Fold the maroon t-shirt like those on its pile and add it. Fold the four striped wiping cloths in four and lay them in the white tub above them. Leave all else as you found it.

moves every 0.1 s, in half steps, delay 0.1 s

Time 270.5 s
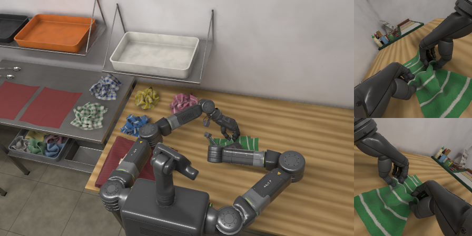C552 R537823443502597524590487542001t516545620i520560624m504561624r488560622l472561609e583768390 L536823464508597477404513523000t516454620i521441625m504439624r488441621l472440609e442782446

Ri500491497m500497499r500497500l500499500 Lt501491496i500510497m500503499r500502500l500502500
hold
Rt501510496l500499500
Rm500497499r500498500 Lm500502500r500501501
Rl501499500 Li499510497m500502500l500501500
Ri499490497r500498500 Lt501490496
Lm500502499r500501500
Rl500499500 Li500511496m500502499r500502500l500501500
Ri500489497m500497499r500498500 Lt501489495
Rt501511496
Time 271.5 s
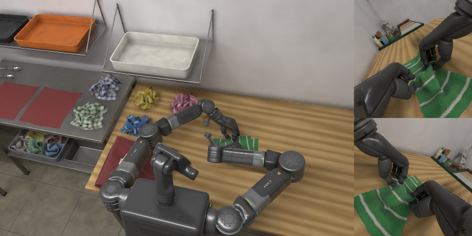C552 R537823443503597524590487542000t517545621i521560625m504560624r488558622l473558609e583768390 L536823464508597477404513523000t516454621i522441625m504443623r488445622l472443609e442782446

hold
Rm500496499r500498500l500499500
Rt501512495i499489496r500497499
Ri499488496
Rl500499500
Ri500488496r500498500
Rt501513495m500496499
R498500498 L496500498
R498492496e500490498 L496492498
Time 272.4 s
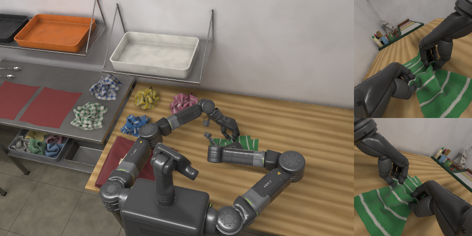C552 R537823443503597524590487542000t517545622i521560626m504560625r487556622l472557609e583768390 L536823464508597477404513523000t516454621i522441625m504443623r488445622l472443609e442782446

R498482494i499487495m501495498r500498500l500499500e502480496 L496482496
R498474492e500472496 L498474494m500502500e500480502
R498472492t501513494e500470494 L498470492e500474502
R500470492e500468494 L498470492e502474500
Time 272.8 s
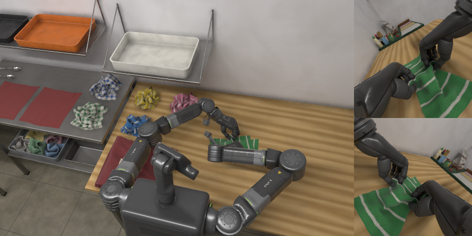C552 R537819442502597524590487543000t517545622i520560626m504559625r487554622l472556609e584763389 L536819463507597477403513523000t516454621i522441625m504443624r488445622l472443609e441779447

R500474494e500472494 L498474492l500501500e502480500
R498482496e500482496 L498484494e504488500
Le504496500
L498496498
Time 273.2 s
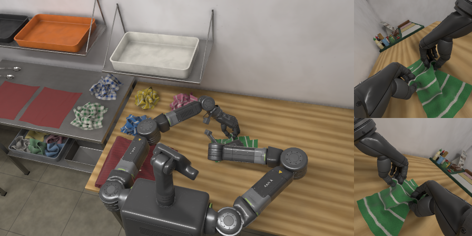C552 R537816441502597524590487542000t517545622i520560626m504559625r487554622l472556609e584759388 L536816462507597477404513523000t516454621i522441625m504443624r488445622l472444609e441776447

R498498498
hold
hold
R504490492500496500500 L498490492500496500500
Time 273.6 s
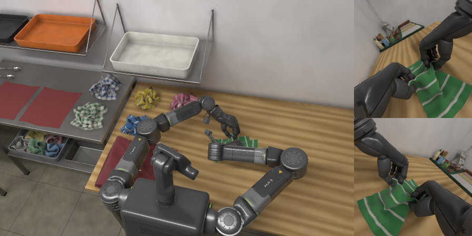C552 R537816441502597524590487542000t517545622i520560626m504559625r487554622l472556609e584759388 L536816462507597477404513523000t516454621i522441625m504443624r488445622l472444609e441776447

R510480484500490500500 L496480484500492500500
R514464474500482500500 L494464474500486500500
R516452468500478500500 L490452468500480500500
R512446472500476500500 L490446466500478500500
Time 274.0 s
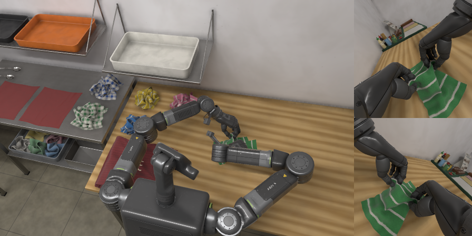C552 R540810437500597524585488552000t517545622i520560626m504559625r487554622l472556609e589757379 L535810458509597478402512514000t516454621i522441625m504443624r488445622l472444609e435772449

R506442478500474500500 L488442468500476500500e462446507
R498436484500470500500 L482436472500472500500
R494430488500468500500 L474430476500468500500
R490428492500466500500 L464428479498466500500
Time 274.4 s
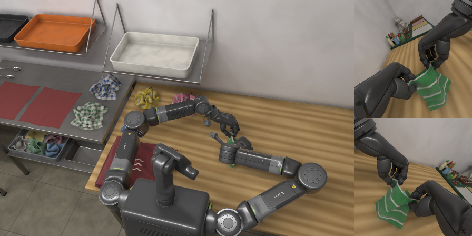C552 R540798433495597523573488567000t517545622i520560626m504559625r487554622l472556609e594754367 L533798453513597481401512496000t516454621i522441625m504443624r488445622l472444609e426760450

R488428496500466500500e511484452 L458428483498466500500
R486432498500466500500e507482458 L454432487498466500500
R482436502500466500500 L454438487500466500500e450424481
R476442506500466500500 L450444489500466500500m501502499e450426475
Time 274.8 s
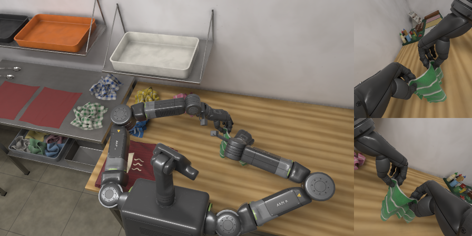C552 R538785433490597521556488582000t517545622i520560626m504559625r487554622l472556609e595751359 L525785450517597483405512473000t516454621i522441625m504443624r488445622l472444609e415746448

R468448510500466500500 L444446491500466502500
R458450513500466500500 L438450495500466500500
R452456517500466500500 L434454495500466500500m500502499
R448454519500466500500 L432456497498466500500
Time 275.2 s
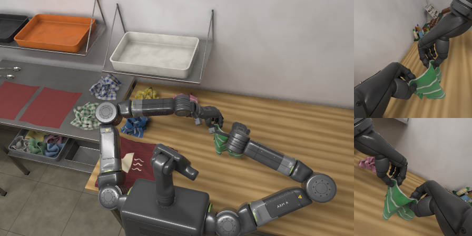C552 R530776435485597518535488593000t517545622i520560626m504559625r487554622l472556609e594748361 L514776449521597488413513452000t516454621i522441625m504443624r488445622l472444609e403733442

R446456519500466500500 L428456497498466500500e441454461
R440458519502466500500 L424458497500466502500
R436460521502466502500 L422458497500466502500
R430460523500468502500 L418458499500468500500
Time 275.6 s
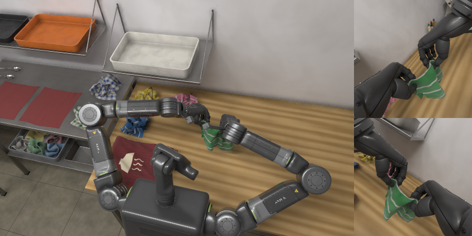C552 R519768439481597514513488598000t517545622i520560626m504559625r487554622l472556609e590745368 L499768449523597493427512433000t516454621i522441625m504443624r488445622l472444609e391725434

R428462525500468500500e469476550 L418462501500468500500
R436470523500474500500e469478544 L428470501500474500500
R450476515502480500500 L446478499500480502500
R474488508 L470490500i498511496
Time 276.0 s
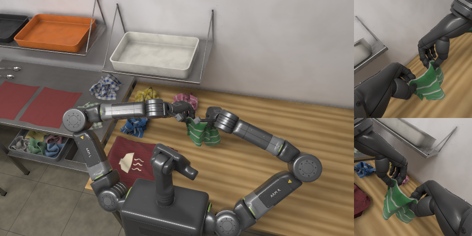C552 R506762444479597510494488599000t517545622i520560626m504559625r487554622l472556609e585740376 L485762449524597497441512420000t516454621i522441625m504443624r488445622l472444609e380723427

R490494502 L490494500500496502500
hold
hold
R500498498500498500500
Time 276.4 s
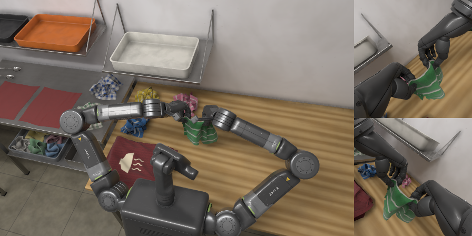C552 R505761444479597511493488599000t517545622i520560626m504559625r487554622l472556609e584740377 L484761450523597497442512419000t515454621i521441625m504443624r488445622l472444609e379723427

hold
L498498498
hold
hold
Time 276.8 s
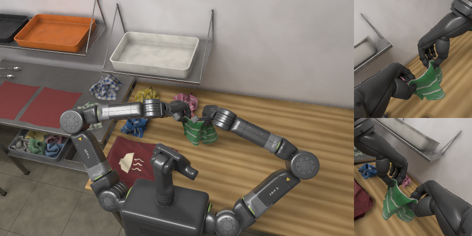C552 R505761444478597510492488599000t517545622i520560626m504559625r487554622l472556609e584740377 L484761450523597497442512419000t515454621i521441625m504443624r488445622l472444609e379723427

hold
R502498498 L500498498
hold
hold
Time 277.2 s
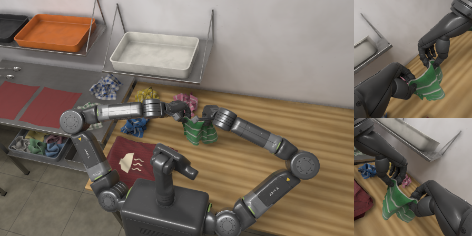C552 R506761444478597510492488599000t517545622i520560626m504559625r487554622l472556609e584741377 L484761450523597497442512419000t515454621i521441625m504443624r488445622l472444609e379723427

L500498498
hold
hold
hold
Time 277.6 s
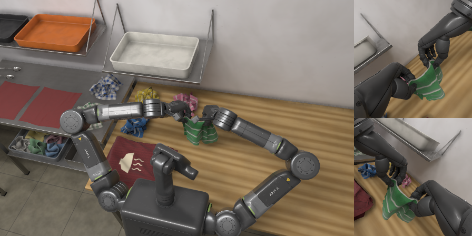C552 R506761444478597510492488599000t517545622i520560626m504559625r487554622l472556609e584741377 L484761450523597497442512419000t515454621i521441625m504443624r488445622l472444609e379723427

hold
hold
R498496496 L498494496e500504506
R498486496e498500506 L498486496e500508514
R498474496e498498510 L498474496502500498500e502506518
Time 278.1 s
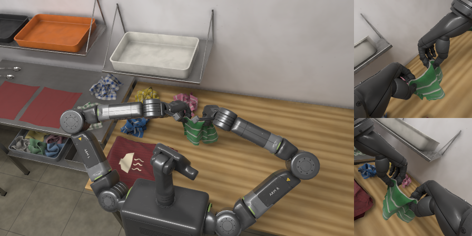C552 R506761444478597510492488599000t517545622i520560626m504559625r487554622l472556609e584740377 L484761449523597497442512419000t515454621i521441625m504443624r488445622l472444609e379723428

R498464496e496490508 L498464496e502498514
R498456494e494480504 L498456494e504488510
R498450494502500500500e492474502 L498448496e506480508
R498440496e490466502 L500440496e508474504
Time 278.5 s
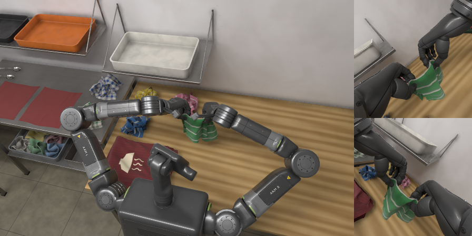C552 R505753443478597511492487599000t517545622i520560626m504559625r487554622l472556609e583737378 L484753449524597498442513419000t515454621i521441625m504443624r488445622l472444609e379721430

R498446498e490466500 L500446498e506474502
R500452500e490468500 L500454498e506474500
R500460500e492468498 L500460500502500500500e504474498
R500462498e492470498 L498462500e502474498
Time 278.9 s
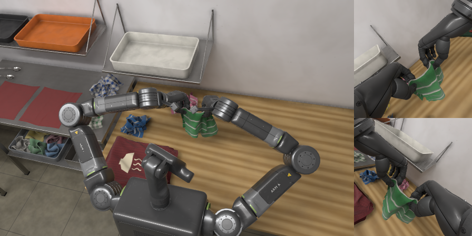C552 R505743443478597511492487599000t517545622i520560626m504559625r487554622l472556609e581730377 L484743449524597498442513419000t515454621i521441625m504443624r488445622l472444609e381716430

R498458498e492466498 L498458498e502472498
R498456498e492464496 L498454498e502468498
R498450498e492460496 L500450498e506466498
R500448498e492460496 L500450498e506464498
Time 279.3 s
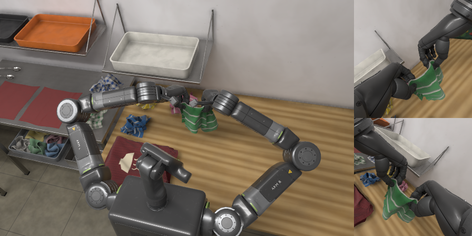C552 R505735443478597511492487599000t517545622i520560626m504559625r487554622l472556609e580723376 L484735449524597499442513420000t515454621i521441625m504443624r488445622l472444609e381710429

R500448500e490460498 L500450500e506464496
R500458500e492464498 L500458500e504468498
R500458500e492464498 L500458498e504468498
R500454498e492462498 L500454498e504468498
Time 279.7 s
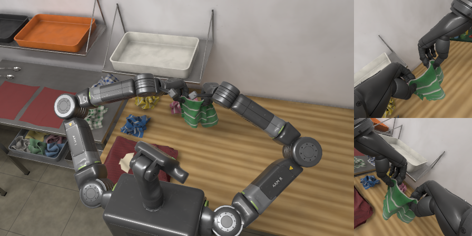C552 R505726443478597511492487599000t517545622i520560626m504559625r487554622l472556609e579716376 L484726449524597499442513420000t515454621i521441625m504443624r488445622l472444609e382703429

R498458498e494466500 L498458498e504470498
R498458498e492468502 L498458498498500500500e504472500
R500456500e492466502 L498456500e506470500
R500456500e494464500 L500456500e506470500
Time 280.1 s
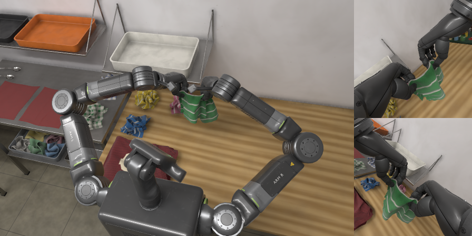C552 R505718443478597511492487599000t517545622i520560626m504559625r487554622l472556609e577709376 L484718449524597498442513419000t515454621i521441625m504443624r488445622l472444609e383697429

R500460498e494468502 L500458500e506472502
R500458498498500500500e494466504 L500458498e506470502
R500454498e492464504 L498454498e506468502
R498454500e492464504 L498454498e508472504
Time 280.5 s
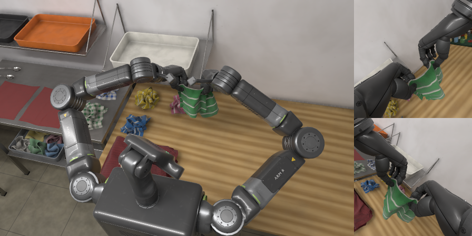C552 R506710444478597510492488599000t517545622i520560626m504559625r487554622l472556609e576702376 L484709449524597498442513419000t515454621i521441625m504443624r488445622l472444609e383691429

R498456500e494470506 L500458500e508476506
R500460500e496472506 L500460500e508476506
R500464498e498476504 L500466498e508478506
R500474498e496486506 L498474498e508490508
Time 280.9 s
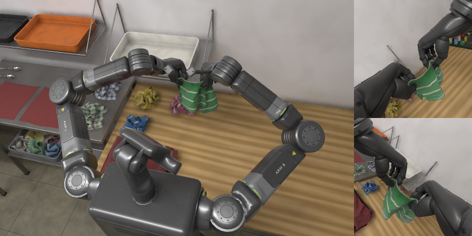C552 R506701444478597510492488599000t517545622i520560626m504559625r487554622l472556609e575696377 L484701450524597498442513419000t515454621i521441625m504443624r488445622l472444609e385686430

R498484498e494498508 L498484498e510504508
Re494506508 L498492498e510510506
Le508510504
L500494496500500500500
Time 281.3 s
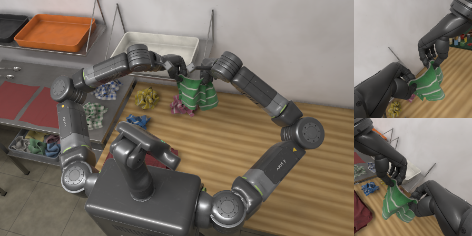C552 R505699444478597510492488599000t517545622i520560626m504559625r487554622l472556609e575697378 L484699450524597498442512419000t515454621i521441625m504443624r488445622l472444609e386688431

R500496496
hold
L498498498
hold
